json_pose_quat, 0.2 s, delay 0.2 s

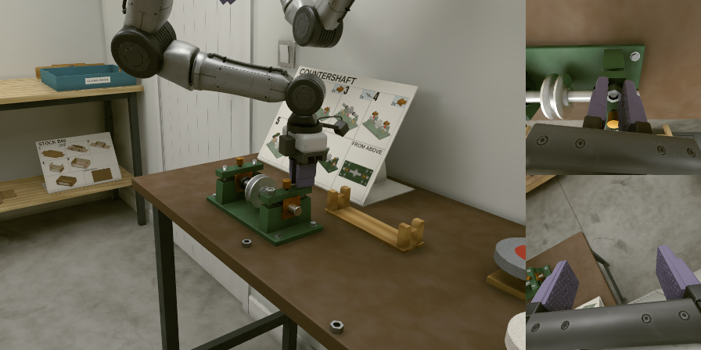R 593 -162 454, 25 72 -64, 94 -34 -1, 94. L 26 5 103, 0 0 -100, -98 20 0, 16. Base. Camera -651 594 437, 76 -55 -34, -58 -81 2
{"right": {"position": [0.593, -0.162, 0.454], "rotation": [0.247, -0.743, -0.520, -0.343], "gripper": 0.094}, "left": {"position": [0.026, 0.005, 0.103], "rotation": [0.000, -0.632, 0.775, -0.001], "gripper": 0.016}, "base": [0.000, 0.000, 0.000]}

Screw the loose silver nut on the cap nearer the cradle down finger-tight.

{"right": {"position": [0.593, -0.162, 0.455]}, "left": {"rotation": [0.000, -0.546, 0.838, 0.000], "gripper": 0.031}}
